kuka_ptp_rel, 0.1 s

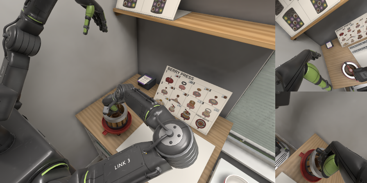R joints 119 37 -115 113 129 -42 -32, 383 -35 1077, 0 0 -100, -1 100 0, 0, tips 21 44 80, 17 48 125, 6 43 75, -10 40 66, -22 39 59. L joints 137 3 -87 29 96 -113 33, 499 92 1440, -22 -3 -97, -97 -9 22, 96, tips 15 12 123, 21 -106 124, 4 -106 125, -13 -107 122, -28 -104 102. Torso joints 459. Base. Camera 107 -417 1651, 58 43 -69, 58 -81 -2

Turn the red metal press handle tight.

R: PTP_REL {A1 0.22, A2 -1.37, A3 -0.15, A4 0.61, A5 -0.78, A6 1.32, A7 1.89}
L: PTP_REL {A1 0.04, A2 0.14, A3 0.04, A4 0.26, A5 0.04, A6 -0.03, A7 0.15}
